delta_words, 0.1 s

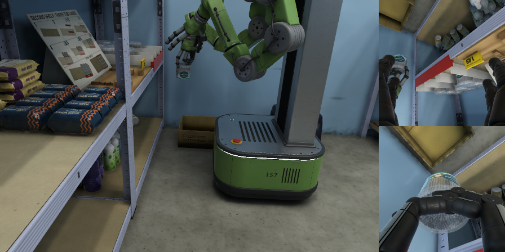R -6 368 1767, -10 99 9, -66 0 -75, 0, tips 18 27 96, 18 -3 118, -18 49 147, -18 -50 147. L -20 207 1406, -43 78 46, -83 -13 -55, 126, tips 18 74 147, 18 -74 147, -18 -74 147, -18 74 147. Base. Camera 817, 1 39 92, 100 -3 0

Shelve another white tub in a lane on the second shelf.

R left 27 up 61 near 1 tipaway 4 ccw 14 tipleft 6t500501505i500491491m500484499r500516500 L right 0 tipaway 0i500500500m500501500r500501500 B500500500
